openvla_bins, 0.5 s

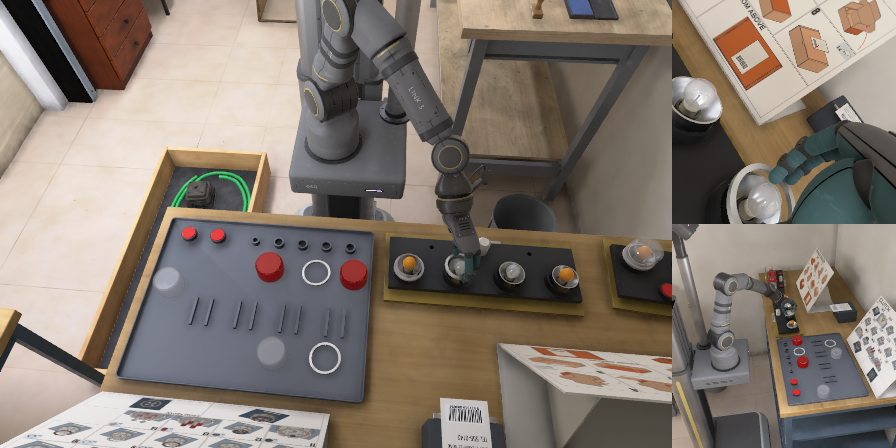R 242 74 874, 4 62 78, 20 76 -62, 38, tips 13 14 104, 19 58 104, 5 71 106. Base. Camera 1735, -3 -55 -83

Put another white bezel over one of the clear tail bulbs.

128 132 132 136 127 128 72 128 128 128 128 128 128 128 128 128 128 128 128
